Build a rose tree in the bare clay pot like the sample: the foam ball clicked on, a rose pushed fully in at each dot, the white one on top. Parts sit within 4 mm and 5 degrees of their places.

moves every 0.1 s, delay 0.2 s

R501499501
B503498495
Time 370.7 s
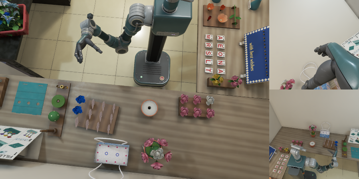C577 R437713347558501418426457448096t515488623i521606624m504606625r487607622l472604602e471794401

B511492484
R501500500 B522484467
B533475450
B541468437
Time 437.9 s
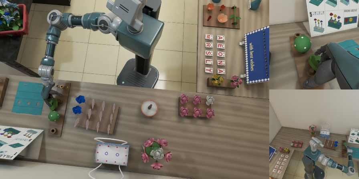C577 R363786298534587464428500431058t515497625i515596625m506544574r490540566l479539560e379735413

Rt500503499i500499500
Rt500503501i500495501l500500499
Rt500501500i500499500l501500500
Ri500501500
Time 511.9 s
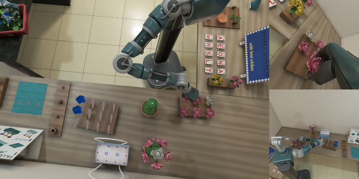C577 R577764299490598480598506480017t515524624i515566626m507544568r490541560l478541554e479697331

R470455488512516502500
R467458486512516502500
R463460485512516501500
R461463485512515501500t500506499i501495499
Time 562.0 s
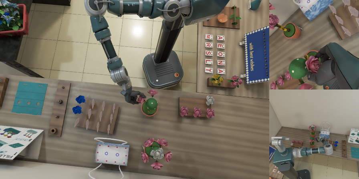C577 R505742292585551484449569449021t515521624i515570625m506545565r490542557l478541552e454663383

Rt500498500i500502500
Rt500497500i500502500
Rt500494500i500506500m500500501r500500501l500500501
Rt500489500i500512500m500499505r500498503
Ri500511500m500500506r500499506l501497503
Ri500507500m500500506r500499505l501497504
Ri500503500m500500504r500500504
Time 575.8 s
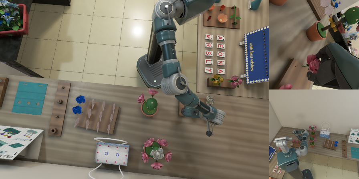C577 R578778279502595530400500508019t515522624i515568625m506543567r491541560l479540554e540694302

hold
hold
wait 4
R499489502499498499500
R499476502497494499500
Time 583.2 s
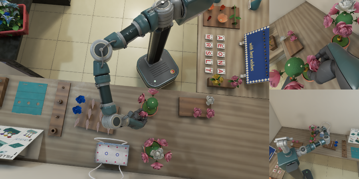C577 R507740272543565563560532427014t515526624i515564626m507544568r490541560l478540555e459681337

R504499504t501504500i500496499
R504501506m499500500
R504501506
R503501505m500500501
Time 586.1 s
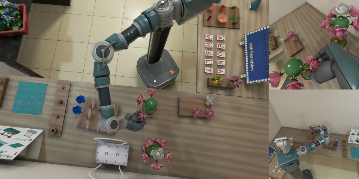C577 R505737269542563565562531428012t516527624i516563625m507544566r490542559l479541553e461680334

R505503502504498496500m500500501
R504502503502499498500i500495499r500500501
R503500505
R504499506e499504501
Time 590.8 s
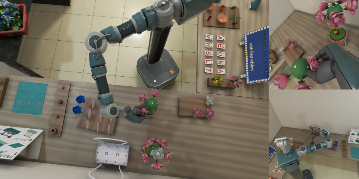C577 R508742278567555550537535414011t515527624i516562625m507544565r489542558l478541553e450683354

R496499512500520500500
R497499512500520501500
R498499512500520501500
R499499512500519500500t501505500i501495499
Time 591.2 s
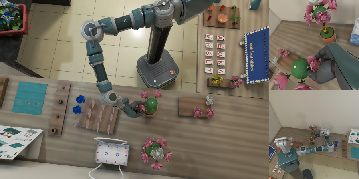C577 R507742281578555530512534407011t515527624i516562625m507544565r489542558l478541553e445683368

R499500513500519500500t500502500i500498500
R499499513500520500500t500499500i500501500
R500499512500520500500i500501500
R501499511500519500500t500498499i500502499
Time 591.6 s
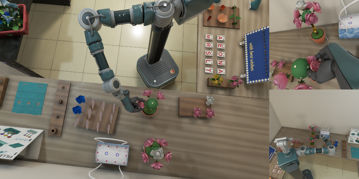C577 R506742285583556508486534407012t515527624i516563626m507544565r489542558l478541553e444676379

R501500508500515501500t500498500i500502500
R502500506500511501500t500494500i500507500m500500501r500500501l500500501
R503499504500508500500t500489501i499515500m500499505r500499504l500500503
R502498505500507500500t500484501i499517500r500499504
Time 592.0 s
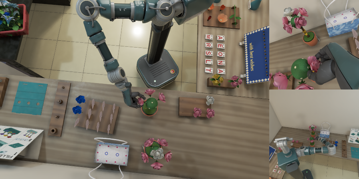C577 R505741289582556487463534414017t515523624i516567626m507544565r490542558l478541553e446660378

R502499505500507500500i500513499m499500506r500500504l500500503e516466476
R505500506500508500500t500494500i500507500m499500505r500501503l501498503e521464468
R508501508500512499500r500500502l501498503e525466464
R507501509500515500500i500501500m500500502r500500502l501499503e524473468
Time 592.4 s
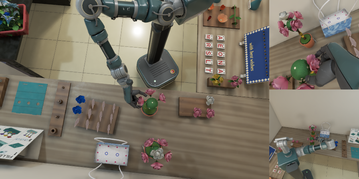C577 R506741290580556479455534418040t515509625i515585625m506543572r490541563l478540557e453645368

R505501509500515500500
R504500508500512501500m500500502r500499501
R503500506500508500500t500499500
R502501504500505500500r500499501
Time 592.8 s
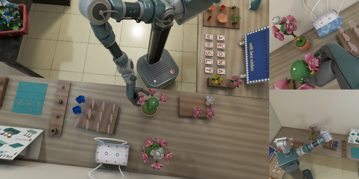C577 R507741292576555465441535427040t515509625i515585625m506543573r490541565l479539559e461636358

Rt500498499
R502500501m501501501
R501499501
Rt500498500
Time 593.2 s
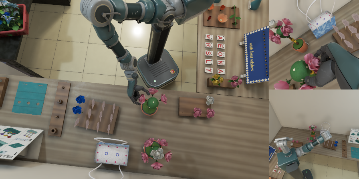C577 R507741293573555460436535431040t515509624i515586625m506543574r490540566l479539560e462636357

hold
R501499501
R500499502t499498500
hold
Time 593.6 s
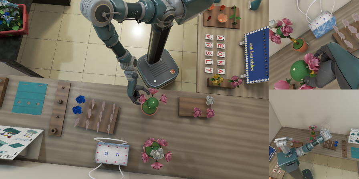C577 R507741293573555460436535431041t515508624i515586625m507544575r490540566l479539560e462636357

R499499502m499499499
R498498502t500499501
R497498503
R495497505t500501500
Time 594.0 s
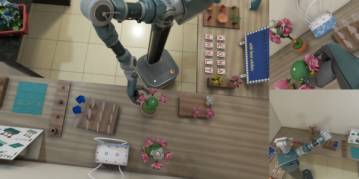C577 R507741294573555460436535431043t515507624i515586625m506543574r490540566l479539560e462635358

R490495509
R486493512
R485492512
R488494510
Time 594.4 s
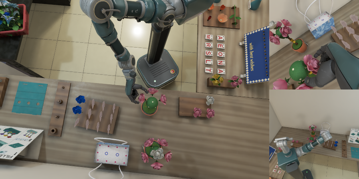C577 R503739296573555460436535431042t515508624i515586625m506543574r490540566l479539560e461633363

R494496506
hold
hold
hold
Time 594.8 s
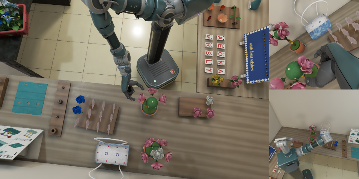C577 R499737299573555460436535431042t515508624i515586625m506543574r490540566l479539560e461631368

hold
R501500500
R502500498
hold
hold
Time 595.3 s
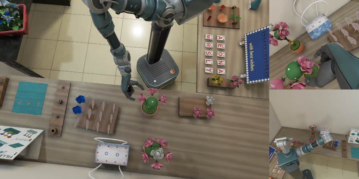C577 R499737299573555460436535431042t515508624i515586625m506543574r490540566l479539560e461632368

hold
hold
R503489501500499500500t500496500i500504500
R505477500501497500500
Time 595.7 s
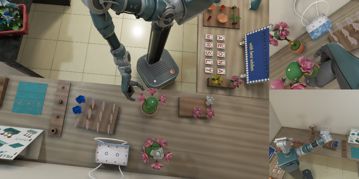C577 R499737298573555460437535431042t515508624i515586625m506543574r490540566l479539560e461632367

R509462498502494500500
R513454498502491499500
R515456500502489498500
R515465501502488498500e470544558
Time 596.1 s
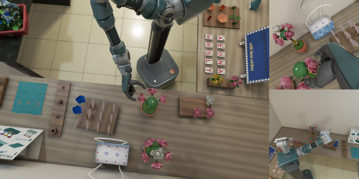C577 R503722298577556469443537426047t515504624i515589625m506543574r490540566l479539560e463626380

R516472502502486498500e469555542
R520476504501482498500e473557527
R524480506499480497500e478553514
R524485507497479498500
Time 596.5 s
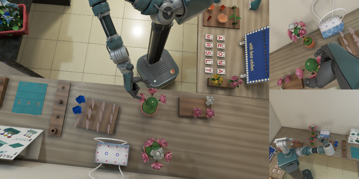C577 R508712300582555484458539418047t515504624i515589625m506543574r490540566l479539560e453643399

R524490508495480499500
R523493508494480499500
R522495508493481499500
R522496508493481499500
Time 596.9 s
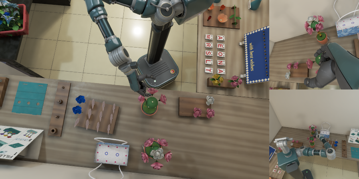C577 R517707304585553504483534408047t515504624i515589625m506543574r490540566l479539560e447659399

R522497508492481500500
R522499508491481500500
R522500507491482501500
R523501507490482501500
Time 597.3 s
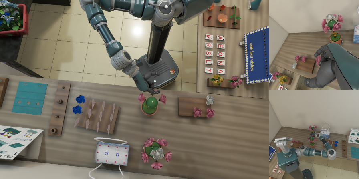C577 R525706307582554520509523403047t515504624i515589625m506543574r490540566l479539560e445669394

R523501506490482501500
R522502506490483501500
R522503505489484501500
R523504505488483502500
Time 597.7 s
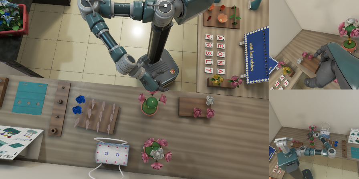C577 R535707310573560533535509407047t515504624i515589625m506543574r490540566l479539560e444675386

R523505504488483502500
R523506503488484503500
R523506502488485503500
R523507501487485503500
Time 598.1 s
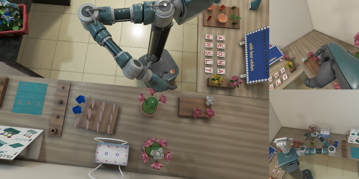C577 R543709312563568538556495417047t515504624i515589625m506543574r490540566l479539560e444679376

R523508500487485503500
R523510498486485503500
R524511497486486503500
R525512495485486504500
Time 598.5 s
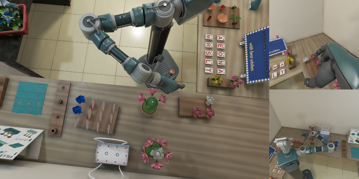C577 R550713311553576537570485430047t515504624i515589625m506543574r490540566l479539560e446680364

R525513493485487505500
R525515491485487505500
R526517489485488505500
R527519486484489505500
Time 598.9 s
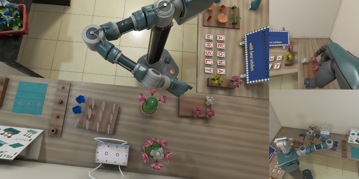C577 R560718308541586529583478449047t515504624i515589625m506543574r490540566l479539560e451680350

R528522482483490506500
R529525478483490507500
R530528475483491508500
R530530471484493508500
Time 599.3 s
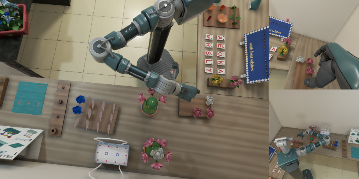C577 R572729298529595512592476470047t515504624i515589625m506543574r490540566l479539560e461681334

R530533469484494509500
R529535467485495509500
R529536467486496509500e538507470
R527538467488497509500e539506473
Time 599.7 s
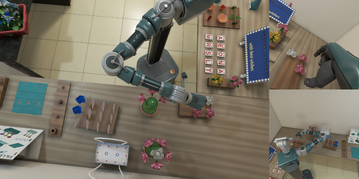C577 R582741285518598496597482482047t515504624i515589625m506543574r490540566l479539560e475685319

R525539467489498509500
R523542469489498509500
R520543472490498508500
R517542477491497507500
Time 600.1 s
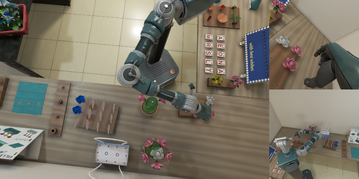C577 R592757271506598482599492488047t515504624i515589625m506543574r490540566l479539560e492688309

R513537483492496505500
R508529490493497504500
R504519495495498503500
R501508498
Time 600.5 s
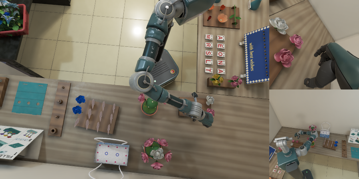C577 R598773262498596471600499493047t515504624i515589625m506543574r490540566l479539560e504695305

R501502501
hold
hold
hold
hold
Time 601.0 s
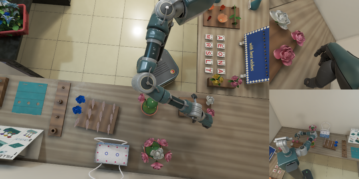C577 R598775262498595470600500494047t515504624i515589625m506543574r490540566l479539560e505696305

R499499502
R499499503
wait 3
R501501510t500501500i500499500
R502503518t500506500i500494500m500500499r500500499l500500499e497500501
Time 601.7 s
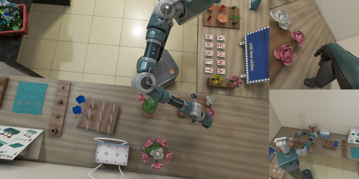C577 R598775262498595469600500494047t515504624i515589625m506543574r490540566l479539560e505696305

R503504526t500503500i500497500m500501500r501500500l501500500e495502502
R504504528t500504500i500496500e496505502
R504504525t500500501i500501500m500500501e497505502
R503503517t500499500r499500500e498505502
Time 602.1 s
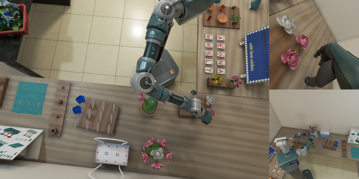C577 R599777271498595469600500494041t515508624i515585625m506544574r491540566l479539560e503697306

R502502509t500499500i500501500r499500500e499503501
R500501504
hold
hold
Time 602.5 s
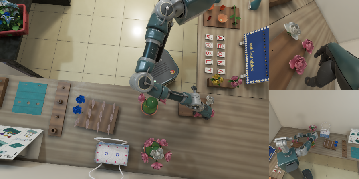C577 R599777274498595469600500494042t515508624i515586625m506544575r490540566l479539560e503699306

hold
R501500502e502493498
Re506484495
R501499501499499500500e512475492
Re513471492
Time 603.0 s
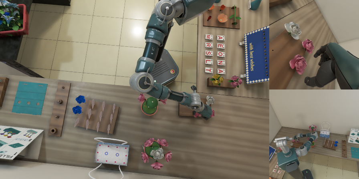C577 R599777274498595470600500494042t515508624i515586625m506544575r490540566l479539560e504696306

Re514472493
Re516474494
R500499502
Re517477495
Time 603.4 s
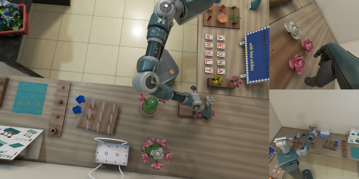C577 R599777274498595469600500494042t515508624i515586625m506544575r490540566l479539560e509685303

hold
Re520475497
Re518480498
Re514483499
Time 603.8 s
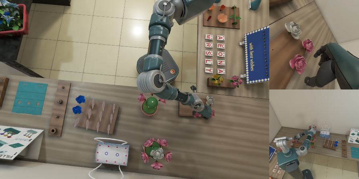C577 R599778274498595469600500494042t515508624i515586625m506544575r490540566l479539560e515678302

hold
hold
R500499501
hold
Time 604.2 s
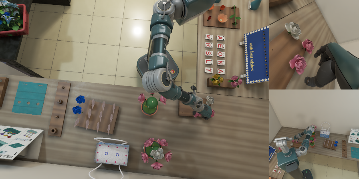C577 R599777274498595469600500495042t515508624i515586625m506544575r490540566l479539560e518674301

hold
R501507503500501500500
R501515505
R500522507500501500500
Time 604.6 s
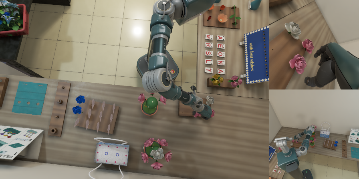C577 R599778274498595469600500494042t515508624i515586625m506544575r490540566l479539560e518675301

R500523507
R500522507
R501519507
R501515506
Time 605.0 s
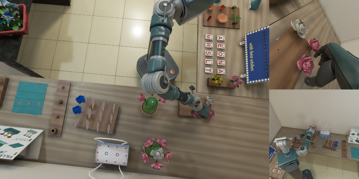C577 R599787277498595469600500493042t515508624i515586625m506544575r490540566l479539560e517684301

R501512505
hold
R500502502
R500502502500501500500
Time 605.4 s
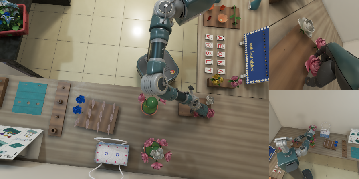C577 R600792278498595469600500493042t515508624i515586625m506543574r490540566l479539560e517689302

Rt500504500i500495500
hold
Rt500504500i500495500
Rt500504500i500495500
